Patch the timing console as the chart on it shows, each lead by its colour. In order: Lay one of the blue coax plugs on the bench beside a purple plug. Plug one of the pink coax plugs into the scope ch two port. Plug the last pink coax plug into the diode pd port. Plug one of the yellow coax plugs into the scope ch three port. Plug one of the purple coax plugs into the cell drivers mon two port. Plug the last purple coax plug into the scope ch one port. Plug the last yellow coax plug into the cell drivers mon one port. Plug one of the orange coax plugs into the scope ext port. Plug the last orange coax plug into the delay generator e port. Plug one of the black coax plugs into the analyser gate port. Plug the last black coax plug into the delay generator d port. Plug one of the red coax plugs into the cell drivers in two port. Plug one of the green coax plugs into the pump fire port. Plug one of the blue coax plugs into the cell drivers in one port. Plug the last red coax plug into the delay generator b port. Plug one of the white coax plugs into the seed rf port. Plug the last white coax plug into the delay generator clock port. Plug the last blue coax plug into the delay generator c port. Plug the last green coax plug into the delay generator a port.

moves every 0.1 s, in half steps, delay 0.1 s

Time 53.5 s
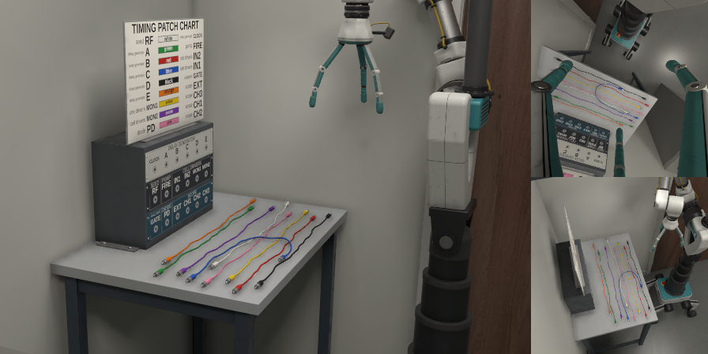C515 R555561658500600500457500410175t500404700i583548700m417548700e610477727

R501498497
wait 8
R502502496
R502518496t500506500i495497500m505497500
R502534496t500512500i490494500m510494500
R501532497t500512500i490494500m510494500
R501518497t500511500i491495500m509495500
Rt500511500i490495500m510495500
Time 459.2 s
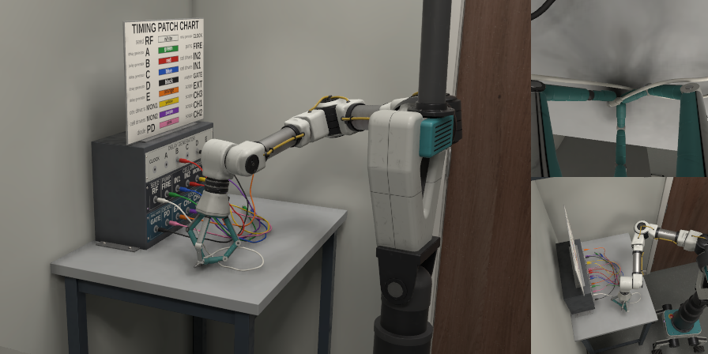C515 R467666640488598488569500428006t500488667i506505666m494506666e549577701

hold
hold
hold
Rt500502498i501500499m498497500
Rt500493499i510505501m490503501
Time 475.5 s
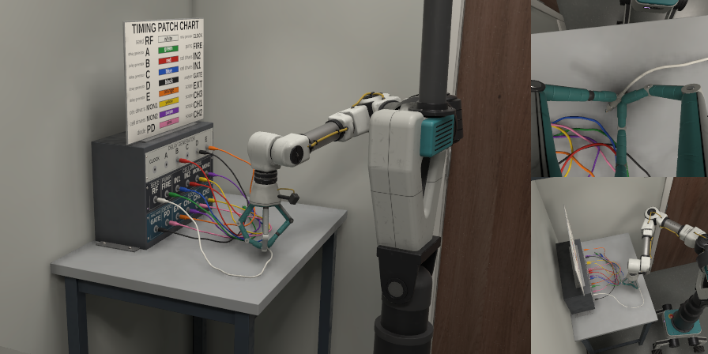C515 R504665665500600500416500446007t500488666i506507666m495508666e580575712

hold
R503502497
hold
hold
hold
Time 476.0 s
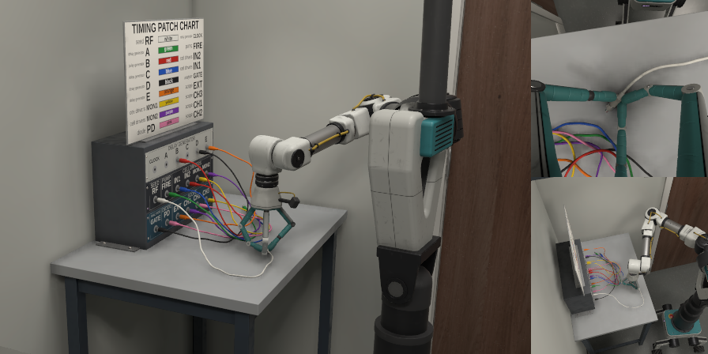C515 R504667665500600500414500449007t500488666i506507666m495508666e580577712

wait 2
Rt500507497i496495497m504494497
Rt500502499i499498499m501498499
Rt500499500i501500500m499500500
Rt500499500i501501500m499501500
Rt500498500i502501500m498501500
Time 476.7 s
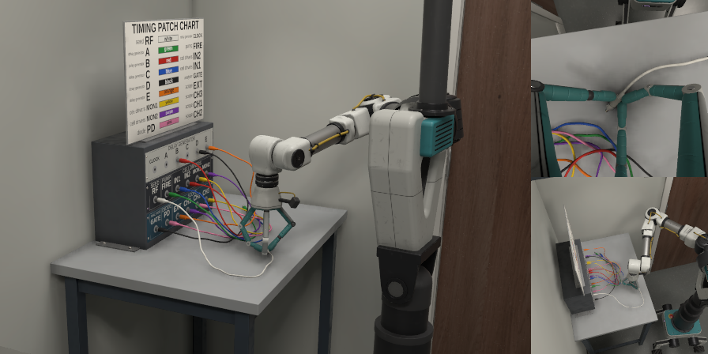C515 R504667665500600500414500449009t500487667i507507666m494508667e580577712

Rt500498500i502501500m497501500
Rt500495500i506503500m493503500
Rt500497500i506502500m493501500
Rt500498501i505500501
Ri503499501m497499501
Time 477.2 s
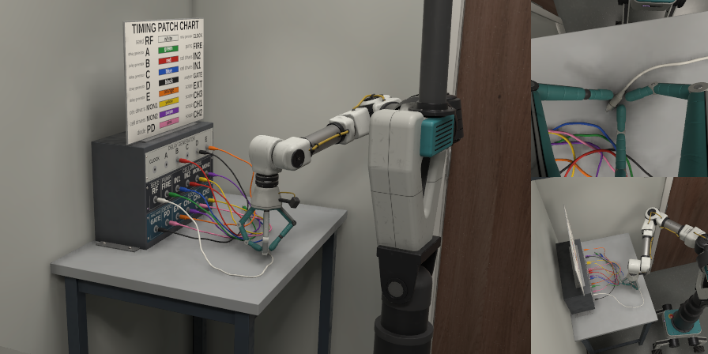C515 R504667665500600500414500449021t500482667i513510666m487510667e580577712

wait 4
R500500497
R500502497
R500504497
hold
hold
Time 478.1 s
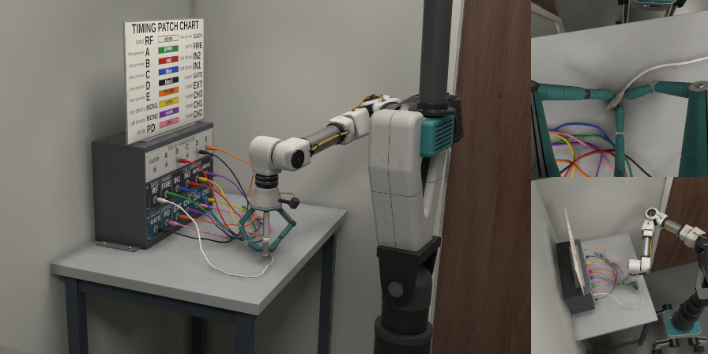C515 R504667665500600500414500449023t500482668i515509667m485509668e580577712

hold
R501498496500502500500
R501498496500506500500
R500498494500508500500
R500498494502508501500
hold
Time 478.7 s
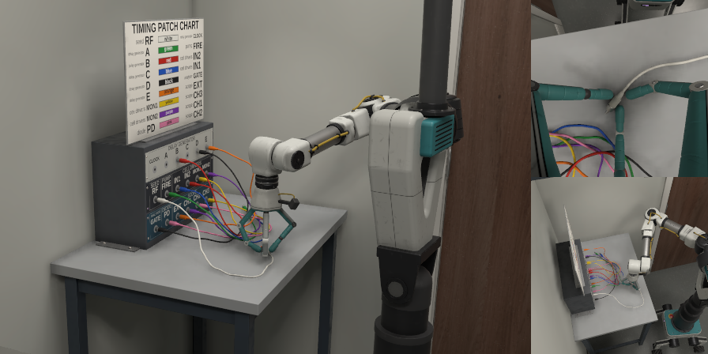C515 R504668665500600500413500451023t500482668i515509667m485509668e580577712

hold
hold
R503498497t500503500i498499501m502498500
R504498495t500505500i496497500m504497500
Rt500505500i496497500m504497500
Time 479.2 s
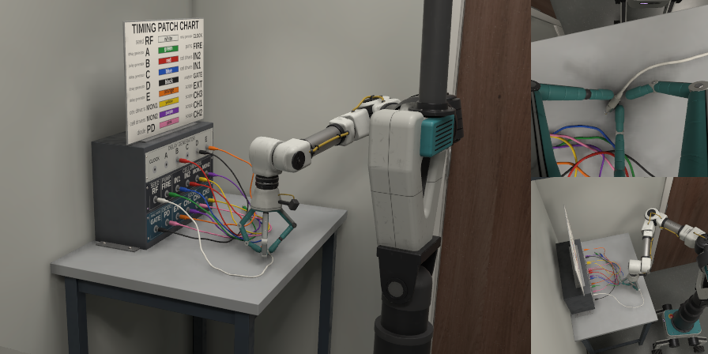C515 R504668664500600500412500453020t500484668i514508668m486508668e580577712

Rt500505500i496497500m504497500
Rt500501500i499500500m501499500
R500498497t500504497i496497497m505497497
Rt500508495i492495495m508495494
Rt500510495i491494495m510493494
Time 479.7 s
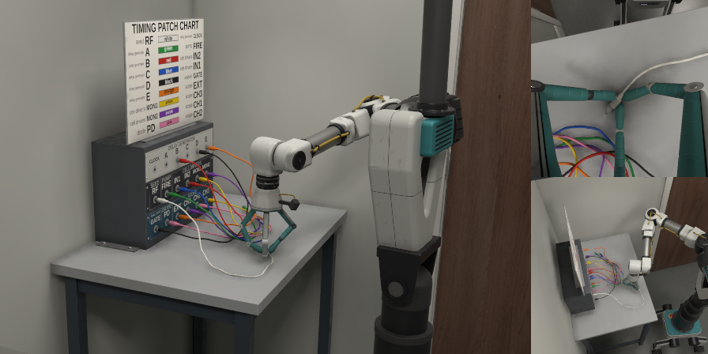C515 R505668664500600500412500453011t500487667i509506666m490507667e580577712

hold
hold
hold
R500482497t500512493i491492494m509491493
R500466497501498498500t500513492i490491492m511490492
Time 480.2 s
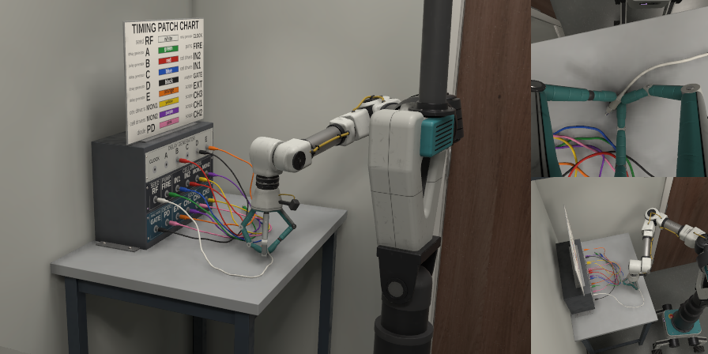C515 R504668664500600500412500453007t500488667i506506665m494507666e580577712

R494442498503492500500
R487426499506488500500e486458501
R473406500508480499500t500513493
R456394502511474499500
R439388503514468499500
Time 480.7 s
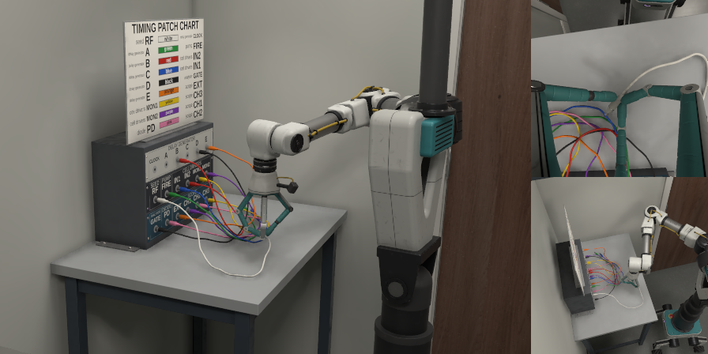C515 R502654665500600504416502446006t500489666i505506665m495507666e578571713

R427388505516464500500
R415394506517458502500
R408402508520454504500
R399412510522448506500e436450473
R393422510523446507500
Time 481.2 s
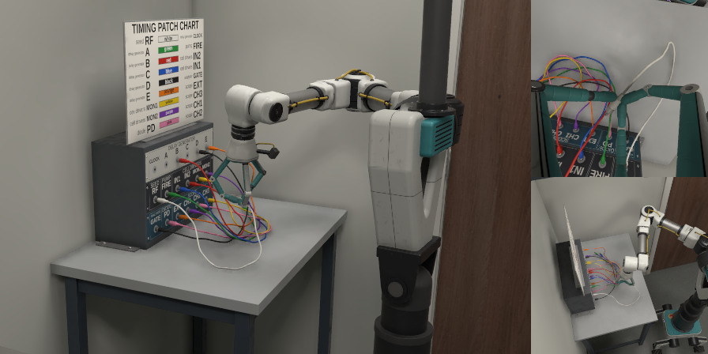C515 R485633667496599515435508425006t500489666i505506665m495507666e565560709

R390426510523442510500
R391430509522442511500
R393434510521442513500m509489492
R397440511519446514500
R404458512517454514500
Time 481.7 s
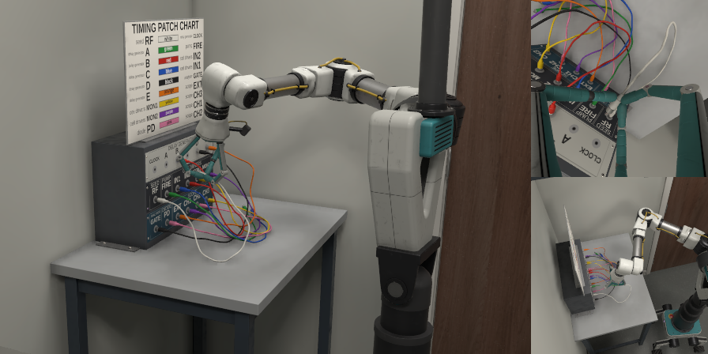C515 R461618671481595525470519407006t500489666i505506665m495507666e552552703

R414480513512464513500e479500490
R429510515506476508500e482508490
R442532515503486505500
R454542513
R465540509
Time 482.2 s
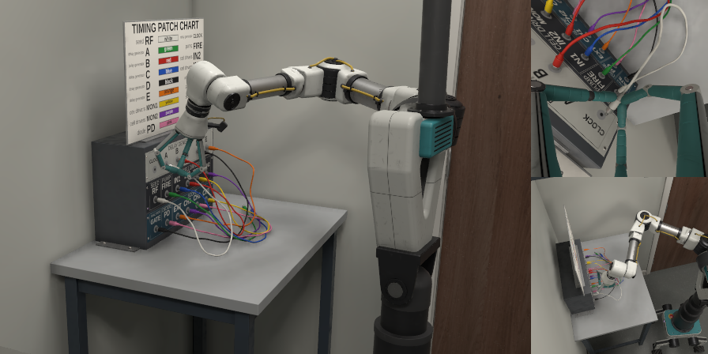C515 R444617675470592526489523403006t500489666i505506665m495507666e547552699

R479526506
hold
hold
hold
R501498496t500512493i490490492m509488491
hold
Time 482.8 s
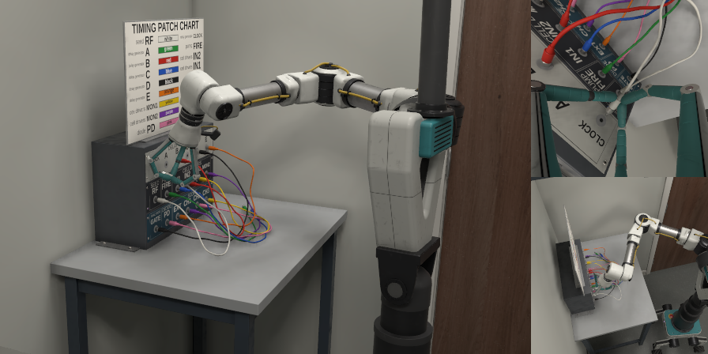C515 R440622676469591526489523403006t500489666i505506665m495507666e544555698

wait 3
R501496496
hold
hold
R494496498t500511495i492491494m507489493
R486494498500502500500t500510495i494492494m506489493
R483492498t500509496i494492495m505490494
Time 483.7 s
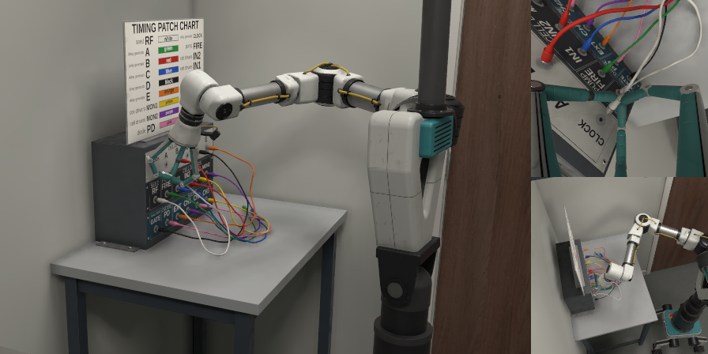C515 R439621676469591526489523403006t500488666i505506665m495507666e544555698

R486492498t500509496i495493495m505490495
R490490499502500501500i496493496m504491495
R494490500t500509496
R497488500t500508496m503491495
R500486500502500504500i496494496
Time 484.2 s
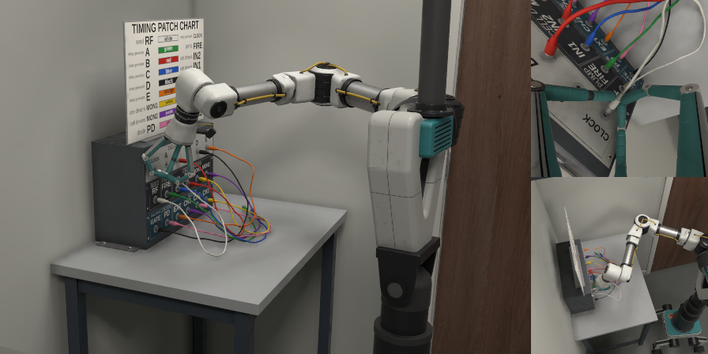C515 R437620676469591526488524404006t500488667i505505665m495507666e542555697

R501482498503500505500m503491496
R501480496
R499480492502498504500
R498484490503494503500i496495497m502491495
R496488489506490502500
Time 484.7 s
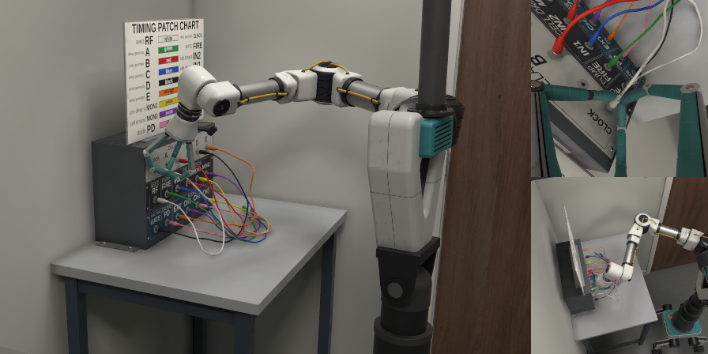C515 R437617676466590527488525404006t500487667i506505665m495507666e543554697

R494492489507488501500t500510495i495495497m505493495
R494496489509488505500
R495498490508490509500
R495498493505494510500
hold
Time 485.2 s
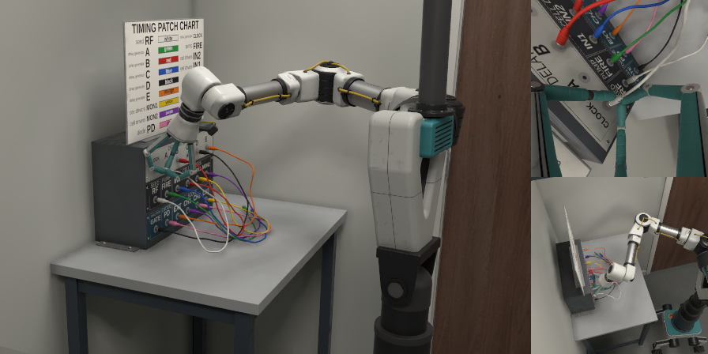C515 R436617675461587529494529405006t500487667i505506664m495507666e544554698

hold
hold
hold
R497498495
hold
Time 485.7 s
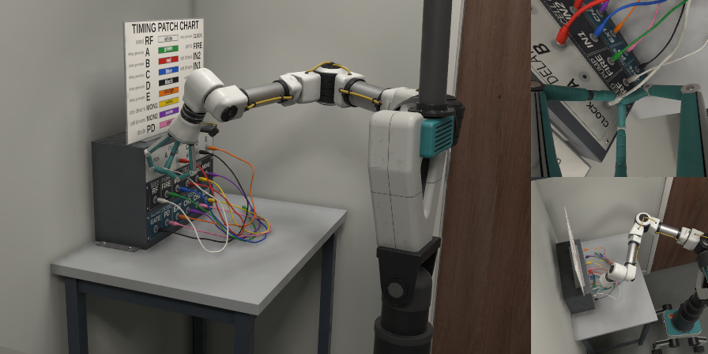C515 R436616675459586529494529405007t500487667i505506665m495507666e545555699

hold
hold
hold
hold
hold
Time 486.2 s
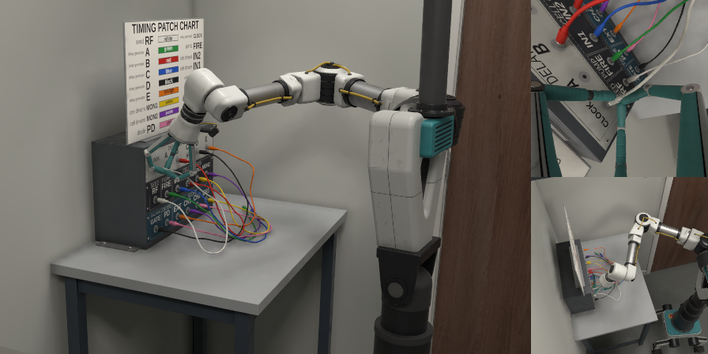C515 R436617675459586529494529405007t500487667i505506665m495507666e545555699

R495498493t500512494i492493496m507492494
R492500493t500519488i485488489m515487487
R490502494t500524483i479485483m521484481
R486502495
R484500497t500523485
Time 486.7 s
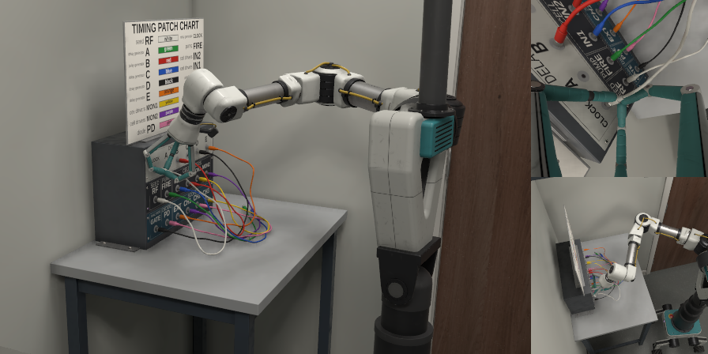C515 R435617675459586529494529405006t500489665i505507665m495507666e544555698

R483498498m521483482
R481496497
R481496497
hold
hold
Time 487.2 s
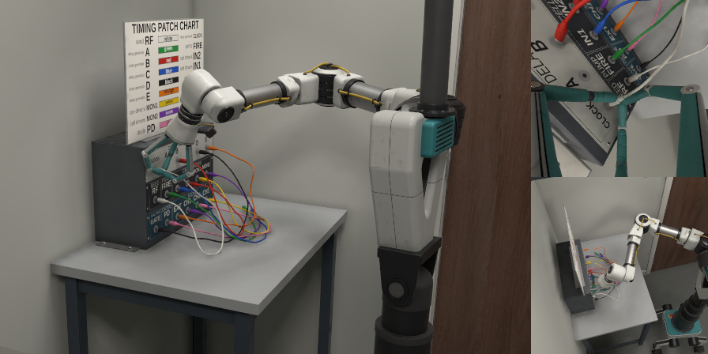C515 R434617676459586529494529405006t500489665i505507665m496508665e543555698

hold
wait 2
R490496494t500520488i481485485m518485485
R491496492t500510495i492491494m507491493
R495496490t500497501i505499500m494499500
R499496489t500493503i510502503m489502502
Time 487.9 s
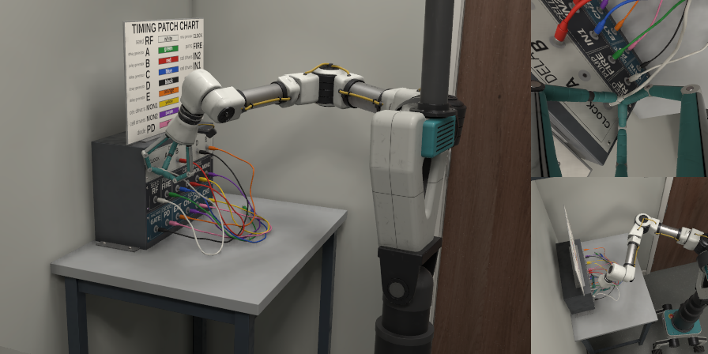C515 R434617675459586529494529405006t500489665i505507665m496508666e543555698

R508496488501500498500t500493503i512502503m487502502
R516492488498504499500t500495502i510502502m486503503
R523480486496510499500t500497501i502501500m487501503
R531466482489516498500t500499500i499500500
R542450479481522494500t500501500m499500501e515470508
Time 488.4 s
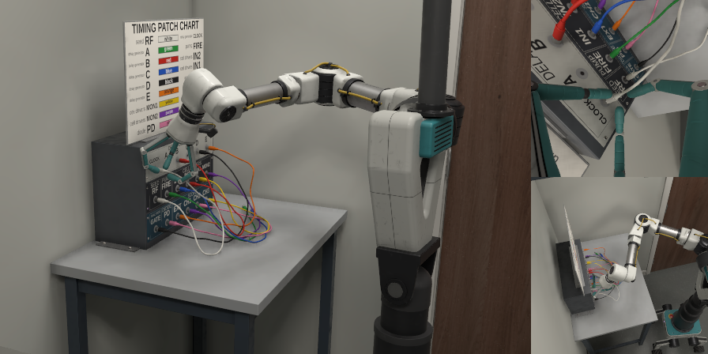C515 R435616673459586529492529405028t500480668i518510668m481510668e544555698

R554440484475530489500m504500500
R568444504472538486500t500502499i499500500m505500499
R584460528473544485500m504499499
R596484563478548486500
R603504589482552487500e576502540
